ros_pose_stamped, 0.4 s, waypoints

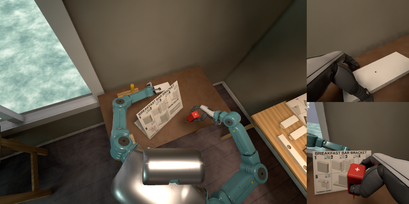R 472 1 1095, -41 39 -83, 69 73 0, 35, tips 10 22 123, 22 71 126, 6 74 126. L 669 401 795, 35 -25 -90, -57 -82 0, 89, tips 15 5 125, 21 -97 126, 4 -101 125. Base. Camera 32 93 1910, 42 19 -89, 54 -84 7
right_pose: {position: {x: 0.4720, y: 0.0006, z: 1.0947}, orientation: {x: -0.353, y: -0.888, z: -0.109, w: 0.274}}
right_gripper: {position: 0.0352}
right_thumb: {thumb_x: 0.0097, thumb_y: 0.0223, thumb_z: 0.1234}
right_index: {index_x: 0.0222, index_y: 0.0708, index_z: 0.1256}
right_middle: {middle_x: 0.0062, middle_y: 0.0741, middle_z: 0.1265}
left_pose: {position: {x: 0.6689, y: 0.4007, z: 0.7947}, orientation: {x: 0.930, y: -0.293, z: 0.212, w: 0.068}}
left_gripper: {position: 0.0887}
left_thumb: {thumb_x: 0.0149, thumb_y: 0.0047, thumb_z: 0.1250}
left_index: {index_x: 0.0209, index_y: -0.0974, index_z: 0.1262}
left_middle: {middle_x: 0.0044, middle_y: -0.1005, middle_z: 0.1254}
base: {forward: 0.0000, left: 0.0000, turn_left: 0.000}

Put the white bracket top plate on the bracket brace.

right_pose: {position: {x: 0.4719, y: 0.0005, z: 1.0957}, orientation: {x: -0.353, y: -0.888, z: -0.110, w: 0.274}}
right_gripper: {position: 0.0203}
right_thumb: {thumb_x: 0.0197, thumb_y: 0.0654, thumb_z: 0.1042}
right_index: {index_x: 0.0200, index_y: 0.0422, index_z: 0.1151}
right_middle: {middle_x: 0.0056, middle_y: 0.0572, middle_z: 0.1214}
left_pose: {position: {x: 0.6716, y: 0.3981, z: 0.7796}, orientation: {x: 0.930, y: -0.293, z: 0.212, w: 0.067}}
left_gripper: {position: 0.0818}
left_thumb: {thumb_x: 0.0153, thumb_y: 0.0071, thumb_z: 0.1237}
left_index: {index_x: 0.0209, index_y: -0.1003, index_z: 0.1249}
left_middle: {middle_x: 0.0045, middle_y: -0.0995, middle_z: 0.1255}
base: {forward: 0.0000, left: -0.0001, turn_left: 0.000}
